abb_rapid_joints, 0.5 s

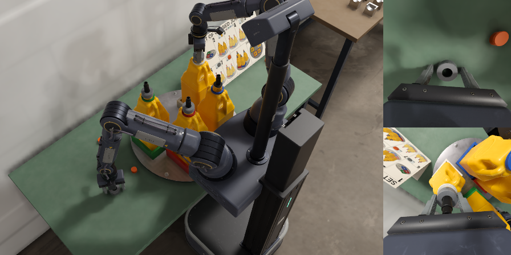R joints -17 24 0 97 -21 66 159, 451 -145 366, 0 0 -100, -73 68 0, 49. L joints 27 60 -23 94 14 16 -82, 380 451 2, 0 0 -100, -53 -85 0, 69. Torso joints 573. Base. Camera -451 778 1620, 42 -41 -81, -70 -71 0
T_ROB_R: MoveAbsJ [-16.7,23.9,-0.4,96.9,-21.0,66.5,158.9], vmax, fine, tool0;
T_ROB_R: g_MoveTo 49.2;
T_ROB_L: MoveAbsJ [26.8,59.7,-23.0,93.9,13.8,16.3,-81.6], vmax, fine, tool0;
T_ROB_L: g_MoveTo 68.6;
Set_torso [572.9];
Set_base [0.0,0.0,0.0];

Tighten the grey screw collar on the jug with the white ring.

T_ROB_R: MoveAbsJ [-27.1,24.5,-14.1,97.0,-15.1,65.0,172.9], vmax, fine, tool0;
T_ROB_R: g_MoveTo 39.1;
T_ROB_L: MoveAbsJ [26.8,59.6,-23.0,94.0,13.8,16.4,-81.6], vmax, fine, tool0;
